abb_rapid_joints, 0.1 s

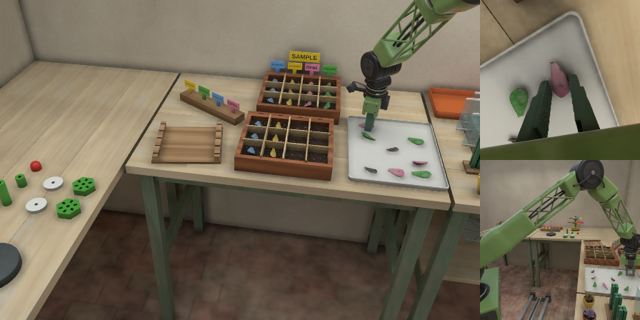R joints 8 51 92 -9 32 -42, 948 -145 5, 8 -9 -99, 66 -74 12, 26. Torso joints 622. Base. Camera -31 787 831, 72 -35 -60, -43 -90 1
MoveAbsJ [8.0,50.6,92.3,-8.8,32.0,-42.3], vmax, fine, tool0;
g_MoveTo 26.1;
Set_torso [622.4];
Set_base [0.0,0.0,0.0];

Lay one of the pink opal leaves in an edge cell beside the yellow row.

MoveAbsJ [8.0,50.7,92.3,-8.9,31.9,-42.2], vmax, fine, tool0;
g_MoveTo 24.1;
Set_base [0.1,0.1,0.0];
